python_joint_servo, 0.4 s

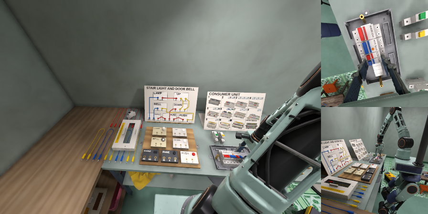R joints 48 30 0 116 1 33 -138, 323 -321 66, 1 0 -100, 100 -1 1, 44. Torso joints 351. Base. Camera 4 140 696, 76 4 -65, 5 -100 0
arm.servo_j([0.834, 0.527, -0.001, 2.032, 0.011, 0.572, -2.410])
arm.gripper.move(0.044)
torso.move(0.351)
base.move(0.000, 0.000, 0.000)

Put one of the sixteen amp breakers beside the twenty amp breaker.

arm.servo_j([0.834, 0.524, -0.001, 2.035, 0.011, 0.572, -2.409])
arm.gripper.move(0.056)
